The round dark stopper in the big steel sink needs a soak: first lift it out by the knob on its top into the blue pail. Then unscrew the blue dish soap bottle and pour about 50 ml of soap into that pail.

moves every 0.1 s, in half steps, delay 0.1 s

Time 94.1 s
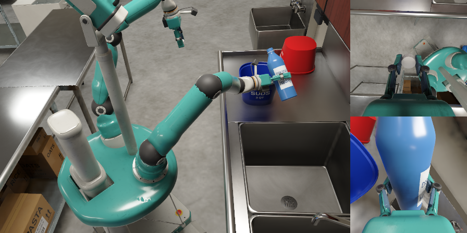C543 R605702520596509527524424440068e515657455 L492660546520598502493503400032e418637531

hold
hold
hold
hold
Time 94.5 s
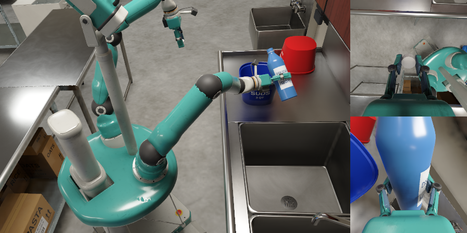C543 R605703520596509527524423440068e515657455 L492660546520598502493503400032e418637531

hold
hold
hold
hold
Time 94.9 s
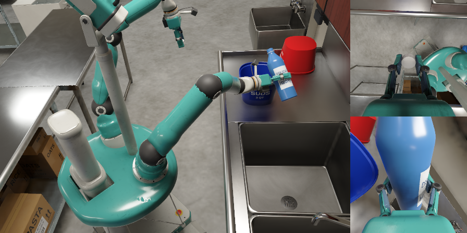C543 R605703520596509527524423441068e515657455 L492660546520598502493503400032e418637531

hold
hold
hold
hold
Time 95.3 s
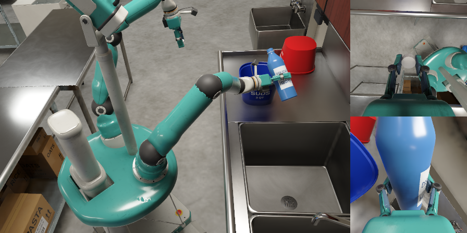C543 R605703520596509527524423441068e515657455 L492660546520598502493503400032e418637531

hold
hold
R496494490504504499500
R493494479508508501500
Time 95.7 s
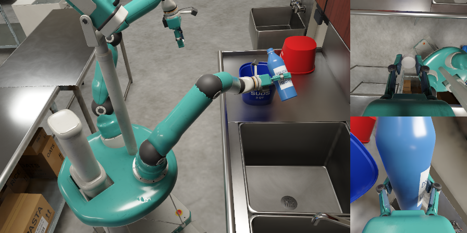C543 R605703520596509527524423441068e515657455 L492660546520598502493503400032e418637531

R486494462514516500500
R482494446522522501500
R476494437528526500500
R475494429530530499500
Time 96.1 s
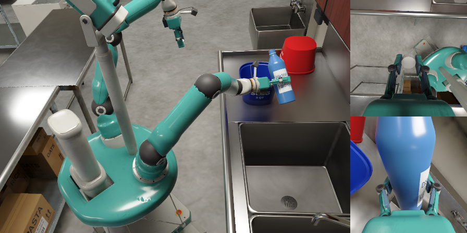C543 R603702513598507518518431430068e514655454 L492660546520598502493503400032e418637531

R472496425532532499500
R470496426532532499500
R470496424532532497500
R468496424532532497500 L500498498
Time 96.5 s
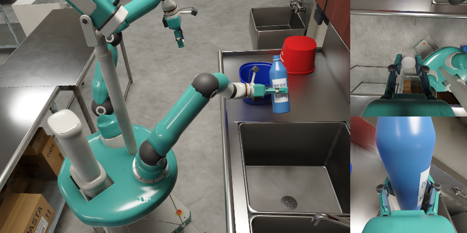C543 R598702498600506498501449414068e512652451 L492660546520598502493503400032e419637531

R468498422530532495500 L508504497500502500500
R466500422530532495500 L519514495500504500500
R465500420530534495500 L537532492498508502500
R463500421530536495500 L555548489496512503500
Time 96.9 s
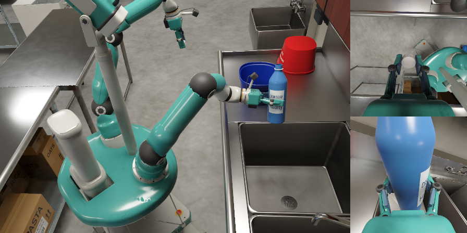C543 R591703482597506477480470407068e510650448 L494661545520598501491503400032e420638531

R461502419528536496500 L567560486496514501500
R459502417525536494500 L573566485498516500500
R454502412523538494500 L572570483498516500500
R453504406519542495500 L572570483496516499500
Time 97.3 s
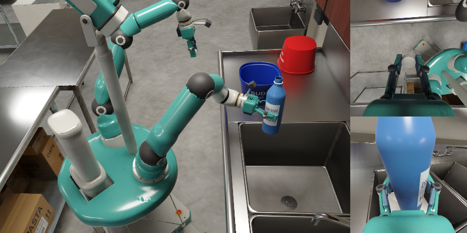C543 R583703465589510455456490411068e508647445 L507674543518598497481501402032e431643531

R449506403512544496500 L570572483495516497500
R446506401508544497500 L570574483497516496500
R442506402504546497500 L568574483497516494500
R442506402502546500500 L566574482497516494500
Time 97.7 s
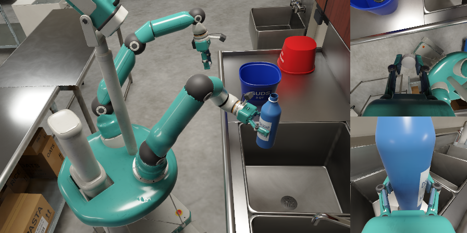C543 R573705445572513432431500427068e507646440 L523690539518598493470498405032e444651531

R441508404500546500500 L564576482497514494500
R441510406500546500500 L564580484499514492500
R441514408500546500500 L562582484499514492500
R440516410500546500500 L558582483499514492500
